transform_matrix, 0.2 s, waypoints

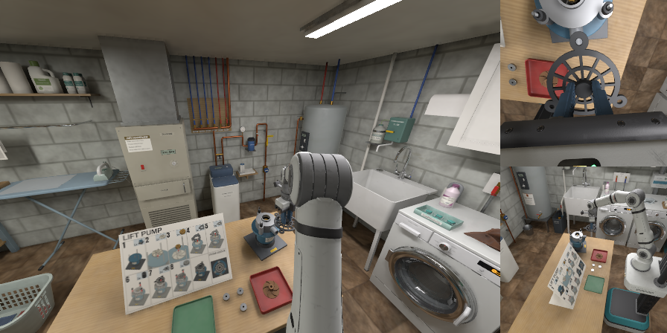R 535 -227 259, 0 0 -100, 24 -97 0, 24. Base. Camera 11 121 780, 87 -29 -39, -32 -95 0
matrix: 0.970 0.244 -0.002 0.535 0.244 -0.970 -0.003 -0.227 -0.002 0.003 -1.000 0.259; gripper: 0.024
base: 0.000 0.000 0.000

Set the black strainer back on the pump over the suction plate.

matrix: 0.972 0.234 0.004 0.594 0.234 -0.972 0.002 -0.209 0.004 -0.001 -1.000 0.261; gripper: 0.000
base: 0.000 0.000 -0.001
